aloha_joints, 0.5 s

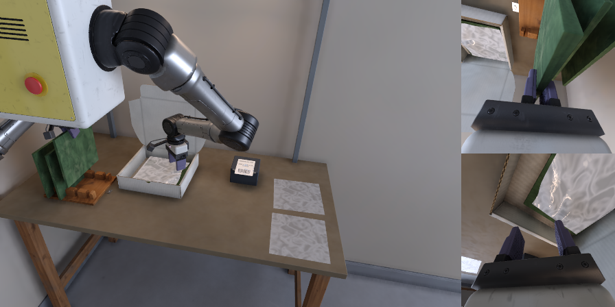R joints 31 35 -73 97 41 -77 106, 389 -167 114, 0 0 -100, 72 69 0, 56. L joints -19 14 -20 142 -2 -101 23, 275 181 265, 34 0 -94, 1 100 0, 10. Torso joints 575. Base. Camera -574 -512 792, 84 11 -53, 16 -99 5
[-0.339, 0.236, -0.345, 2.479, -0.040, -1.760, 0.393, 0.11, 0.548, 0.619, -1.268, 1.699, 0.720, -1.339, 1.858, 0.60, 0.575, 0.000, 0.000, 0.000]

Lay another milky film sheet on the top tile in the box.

[-0.329, 0.233, -0.345, 2.501, -0.042, -1.785, 0.391, 0.00, 0.547, 0.694, -1.243, 1.748, 0.755, -1.338, 1.826, 0.60, 0.576, 0.000, 0.000, 0.000]
